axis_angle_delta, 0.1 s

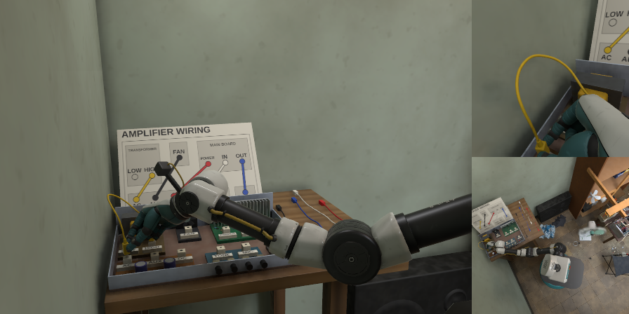R 818 -30 64, 37 62 -69, 84 -54 -3, 2, tips 15 34 125, 16 57 126, 7 45 62, -10 43 55, -22 42 50. Base. Camera 212 558 440, 48 -85 -22, -87 -49 -2

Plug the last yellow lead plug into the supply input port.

position: -0.1 0.1 -0.8; rotation: 0.80 0.59 -0.03 0.1; gripper: 0.0; thumb: 0.1 1.9 -0.6; index: 0.3 -1.9 -0.8; middle: 0.0 0.0 0.0; ring: 0.0 0.0 0.0; little: 0.1 0.0 0.1
base: 0.0 0.0 0.0
